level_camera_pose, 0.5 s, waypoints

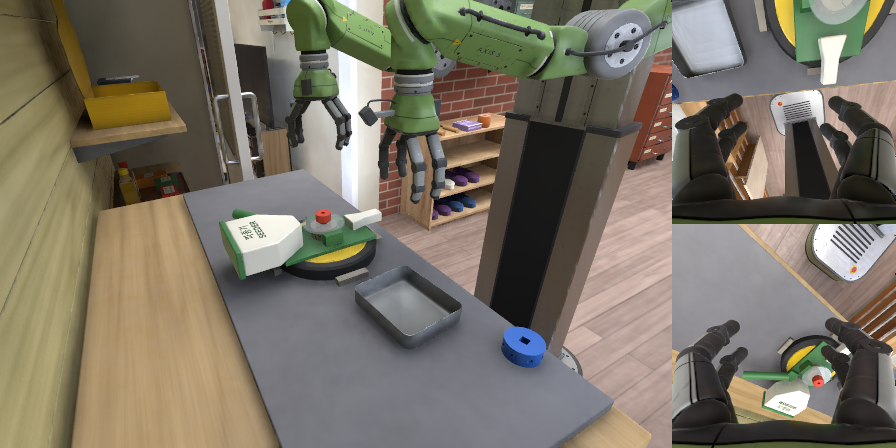R -45 232 825, 2 100 -4, 92 -3 -39, 96, tips 18 -57 147, 18 54 147, -18 54 147, -18 -54 147. L 119 248 607, 1 100 0, -34 1 94, 96, tips 18 57 147, 18 -54 147, -18 -54 147, -18 54 147. Base. Camera 411, -2 48 88, 100 3 0
R489558456502600496592497461096t500500500i500500500m500500500r500500500 L530562402501600500466501594096t500500500i500500500m500500500r500500500 B500500500

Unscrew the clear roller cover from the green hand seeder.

R461562434502599485584506553063t500515500i500479500m500479500r500521500 L499561403500600500507500600062t500485500i500522500m500522500r500478500
